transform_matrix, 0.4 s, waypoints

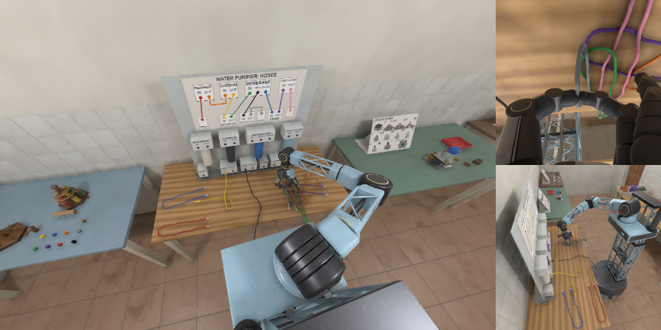R 555 -250 877, -28 -1 -96, -20 -98 7, 0, tips 0 -12 157, 30 100 174, 0 8 158, -30 101 174. Base. Head -16 50. Camera 14 182 1892, 62 -18 -77, -28 -96 0
matrix: 0.938 -0.205 -0.280 0.555 -0.215 -0.977 -0.007 -0.250 -0.272 0.066 -0.960 0.877; gripper: 0.000; thumb: 0.000 -0.012 0.157; index: 0.030 0.100 0.174; middle: 0.000 0.008 0.158; ring: -0.030 0.101 0.174
base: 0.000 0.000 0.000
head: -0.279 0.873

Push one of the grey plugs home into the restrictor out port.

matrix: 0.937 -0.204 -0.283 0.576 -0.214 -0.977 -0.005 -0.176 -0.275 0.065 -0.959 0.881; thumb: 0.000 0.004 0.146; index: 0.030 0.095 0.176; middle: 0.000 -0.017 0.140; ring: -0.030 0.107 0.170
